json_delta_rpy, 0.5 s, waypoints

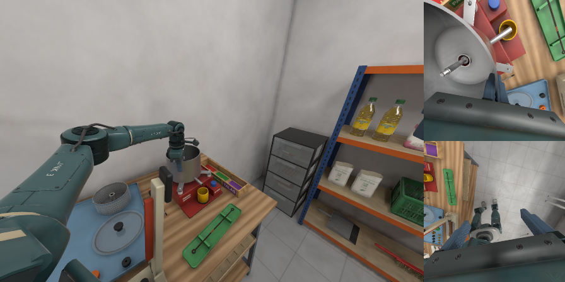R 370 -192 1387, 0 0 -100, 0 -100 0, 110. L 562 419 1032, 0 0 -100, -91 -40 0, 2. Base. Head 25 25. Camera 114 39 1447, 82 38 -42, 42 -91 0

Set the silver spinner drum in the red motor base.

{"right": {"position": {"x": -0.6, "y": -0.4, "z": 0.2}}, "left": {"position": {"x": 1.3, "y": -0.4, "z": -7.6}, "rotation": {"roll": 0.2, "pitch": -0.5, "yaw": 0.0}, "grip": 0.27}, "base": {"forward": -0.1, "left": 0.1, "turn_left": 0.0}, "head": {"pan": -0.2, "tilt": 0.0}}
